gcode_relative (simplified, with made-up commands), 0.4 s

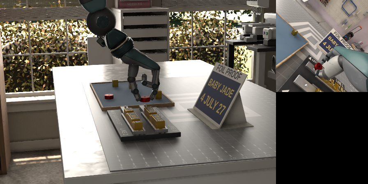R 75 -604 65, 0 0 -100, 0 -100 0, 11, tips 15 29 124, 15 65 125, 6 45 63. Base. Camera -1124 -363 348, 96 -18 -22, -19 -98 -2

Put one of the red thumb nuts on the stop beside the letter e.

G91 G1 X-0.2 Y-0.1 Z-8.6 A0.0 B0.0 C0.0 S0.0
